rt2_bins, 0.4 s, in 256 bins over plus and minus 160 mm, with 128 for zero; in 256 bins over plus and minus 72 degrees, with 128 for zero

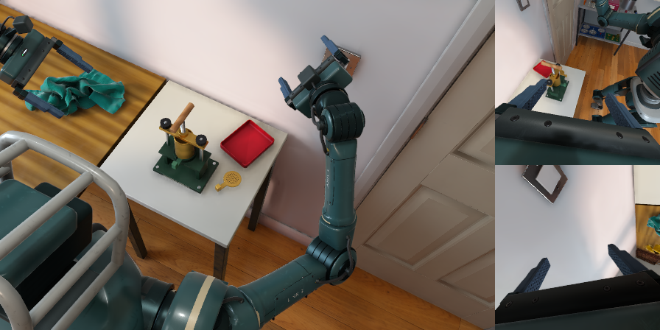R 596 -251 490, 83 46 -32, -53 49 -69, 110. L 402 187 427, 4 -79 -61, -100 2 -9, 110. Base. Camera -45 -272 1138, 49 8 -87, 30 -95 9

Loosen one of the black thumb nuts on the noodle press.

0 124 163 65 109 154 127 0 128 128 128 128 128 128 0 128 128 128
